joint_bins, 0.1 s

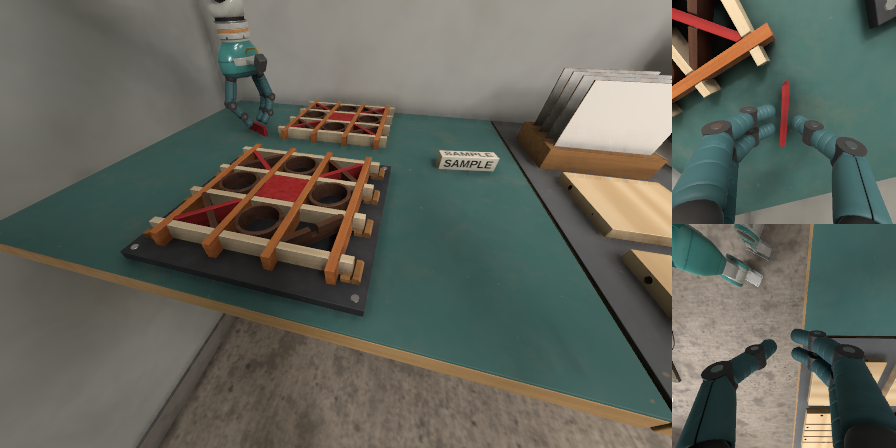R joints 86 53 -77 130 85 -84 64, 313 -101 919, 0 1 -100, 86 51 0, 15, tips 0 -17 145, 12 15 147, -12 16 146. L joints 80 79 -103 58 118 -61 -15, 477 592 853, 4 1 -100, -100 5 -4, 18, tips 0 18 145, 12 -18 147, -12 -17 147. Torso joints 481. Base. Head 42 42. Camera 170 56 1042, 55 50 -67, 67 -74 0

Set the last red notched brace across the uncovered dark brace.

128 128 128 128 128 128 128 31 128 128 128 128 128 128 128 128 128 127 127 128 127 128 129 127 36 128 128 128 128 128 128 128 128 128 128 128 128 128 128 128
